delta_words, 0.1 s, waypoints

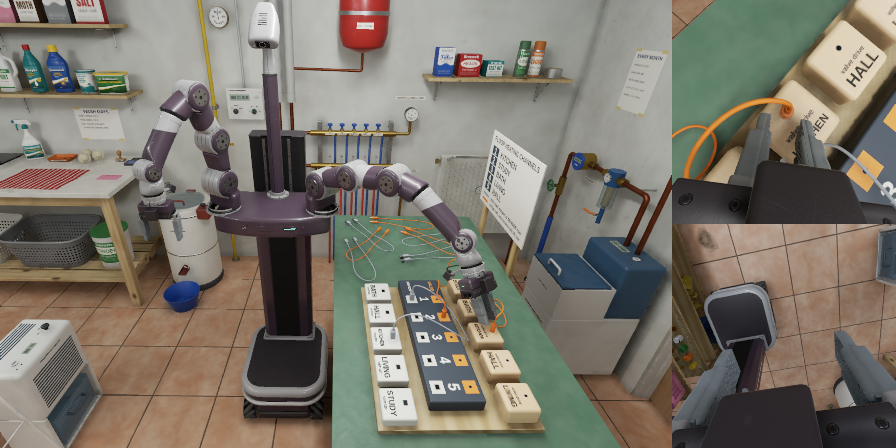R -556 628 1049, 0 100 0, -100 0 1, 94. L 434 730 791, 30 82 -49, -86 0 -52, 27. Base. Camera 823, 1 48 88, 100 -1 0

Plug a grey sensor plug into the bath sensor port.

R left 1 tipaway 0 L left 6 up 25 away 8 ccw 1 B501500500
